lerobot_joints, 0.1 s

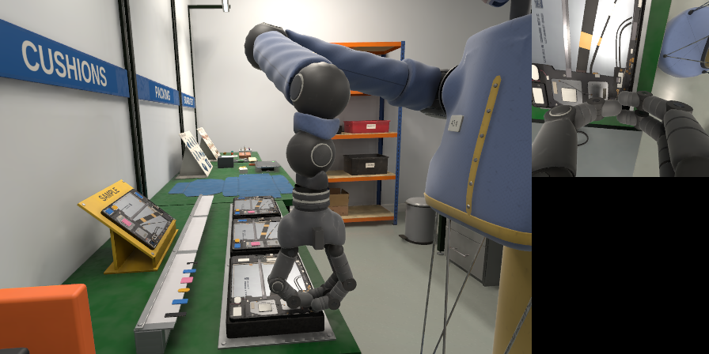R joints 105 -4 -107 102 -69 11 13, 584 247 837, 0 0 -100, -100 -5 0, 0, tips 0 -10 156, 15 6 158, -15 6 158. Torso joints 601. Base. Camera 692 769 1163, -7 -98 -18, -100 7 -3
{"j1.pos": 104.8, "j2.pos": -4.2, "j3.pos": -107.3, "j4.pos": 102.1, "j5.pos": -68.8, "j6.pos": 10.6, "j7.pos": 13.4, "grip.pos": 0, "thumb_x.pos": 0.0, "thumb_y.pos": -9.6, "thumb_z.pos": 156.4, "index_x.pos": 15.2, "index_y.pos": 5.5, "index_z.pos": 158.0, "middle_x.pos": -15.2, "middle_y.pos": 5.5, "middle_z.pos": 158.0, "t1.pos": 600.8, "forward.pos": 0.0, "left.pos": 0.0, "turn_left.pos": 0.0}

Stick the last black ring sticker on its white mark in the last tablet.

{"j1.pos": 105.0, "j2.pos": -4.0, "j3.pos": -107.1, "j4.pos": 102.3, "j5.pos": -69.0, "j6.pos": 10.9, "j7.pos": 13.2, "grip.pos": 0, "thumb_x.pos": 0.0, "thumb_y.pos": -9.4, "thumb_z.pos": 157.9, "index_x.pos": 15.2, "index_y.pos": 5.8, "index_z.pos": 159.6, "middle_x.pos": -15.2, "middle_y.pos": 6.3, "middle_z.pos": 159.6, "t1.pos": 599.7, "forward.pos": 0.0, "left.pos": 0.0, "turn_left.pos": 0.0}
